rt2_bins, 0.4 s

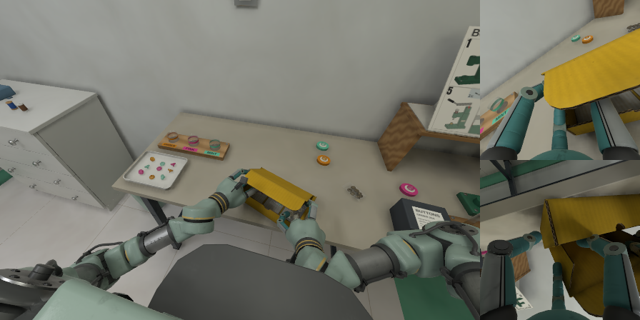R 427 -72 68, 84 6 -54, 34 71 61, 64, tips 0 -41 147, 28 22 146, -39 16 146. L 508 100 99, 90 -37 -23, -36 -93 8, 0, tips 0 10 146, 5 -5 146, -5 -4 146. Base. Head 16 45. Camera 102 24 596, 68 19 -71, 28 -96 0

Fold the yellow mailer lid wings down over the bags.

0 121 143 135 121 139 126 133 128 128 128 131 129 129 130 129 128 128 128 128 128 128 128 252 128 128 128 128 128 128 128 128 128 128 128 128 128 128
